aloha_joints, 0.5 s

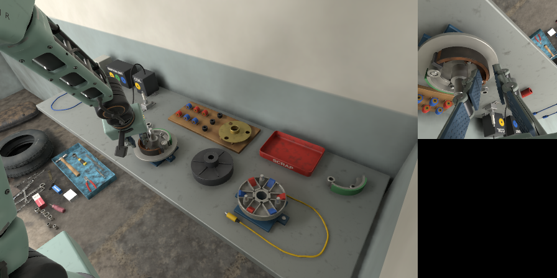R joints -20 15 15 133 58 11 -82, 377 316 69, 24 44 -87, -88 48 0, 23. Torso joints 332. Camera 164 -288 588, 47 57 -68, 71 -70 -10
[-0.357, 0.260, 0.268, 2.317, 1.006, 0.190, -1.433, 0.17, 0.332]

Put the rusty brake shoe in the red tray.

[-0.357, 0.259, 0.269, 2.317, 1.006, 0.190, -1.433, 0.00, 0.332]
